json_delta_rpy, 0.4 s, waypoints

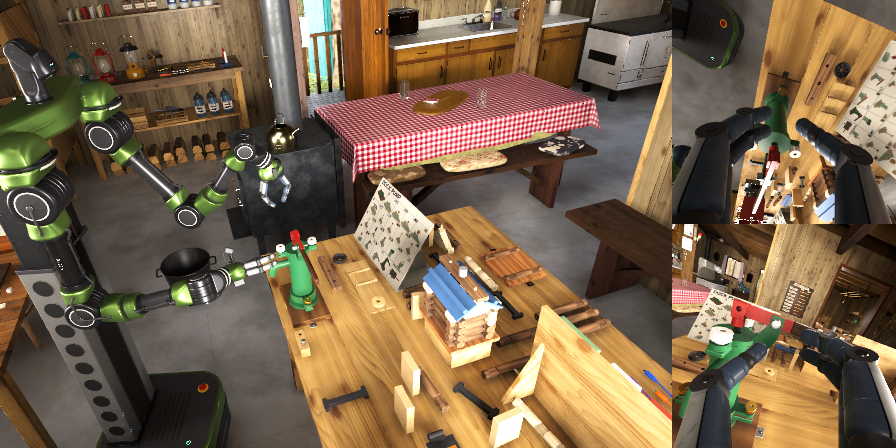R 598 -62 302, 93 35 10, 28 -86 43, 36, tips 0 -28 146, 12 26 147, -12 26 147. L 609 188 376, 8 -8 -99, 88 48 3, 26, tips 0 22 145, 12 -21 146, -12 -21 146. Base. Camera 844 -1280 1190, -2 84 -54, 100 -2 -7

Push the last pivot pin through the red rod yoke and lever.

{"right": {"position": {"x": 9.9, "y": -2.2, "z": -32.5}, "rotation": {"roll": -45.7, "pitch": -12.5, "yaw": 28.1}, "thumb": {"thumb_x": 0.0, "thumb_y": 0.0, "thumb_z": -0.1}, "index": {"index_x": 0.0, "index_y": 0.1, "index_z": -0.1}, "middle": {"middle_x": 0.0, "middle_y": 0.1, "middle_z": -0.1}}, "left": {"position": {"x": -62.4, "y": 130.0, "z": -1.8}, "rotation": {"roll": 0.9, "pitch": -8.0, "yaw": 10.6}, "thumb": {"thumb_x": 0.0, "thumb_y": -0.6, "thumb_z": -0.5}, "index": {"index_x": 0.0, "index_y": 0.0, "index_z": 0.3}, "middle": {"middle_x": 0.0, "middle_y": 0.3, "middle_z": -0.1}}, "base": {"forward": 0.3, "left": 0.1, "turn_left": 0.0}}
